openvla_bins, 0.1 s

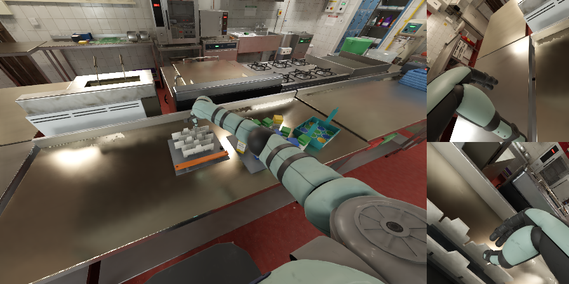R -100 -95 778, -5 65 75, -37 -72 59, 16, tips 13 25 105, 18 54 106, 4 54 105. L -617 88 214, -3 71 71, 88 35 -32, 81, tips 13 10 103, 18 -89 104, 3 -90 105. Base. Head -22 41. Camera 567, 3 -71 -71

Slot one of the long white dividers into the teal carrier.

128 130 130 128 128 128 51 128 128 128 128 128 128 128 128 128 128 128 128 128 128 128 255 128 128 128 128 128 128 128 128 128 128 128 128 128 128
